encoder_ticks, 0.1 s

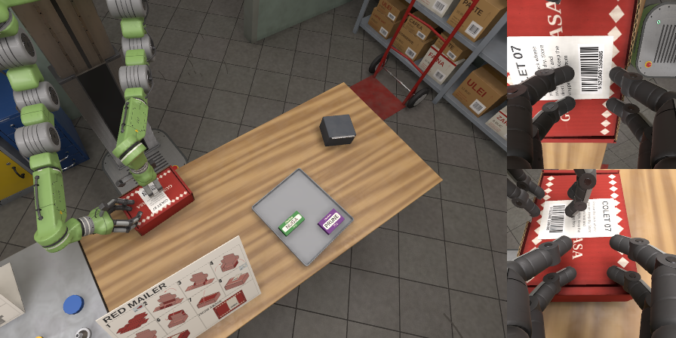R joints 20 24 55 6 99 -129 28, 587 -180 949, 1 82 -57, 100 0 3, 36, tips 18 -26 147, 18 26 147, -18 25 146, -18 -25 146. L joints -31 21 63 18 46 -128 77, 534 -81 945, -1 0 -100, -100 1 1, 34, tips 19 25 147, 18 -25 146, -18 -25 147, -18 25 147. Torso joints 724. Base. Camera 1121 -128 2009, -34 32 -88, 63 77 4
2281,2319,2669,2117,3172,581,2372,36,18,-26,147,18,26,147,-18,25,146,-18,-25,146,1690,2282,2762,2258,2571,589,2921,34,19,25,147,18,-25,146,-18,-25,147,-18,25,147,724,0,0,2048

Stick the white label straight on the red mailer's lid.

2279,2333,2638,2115,3160,587,2366,36,18,-26,146,18,26,147,-18,43,149,-18,-28,147,1695,2288,2733,2269,2554,619,2900,34,19,25,147,18,-25,146,-18,-26,146,-18,25,146,723,0,0,2048
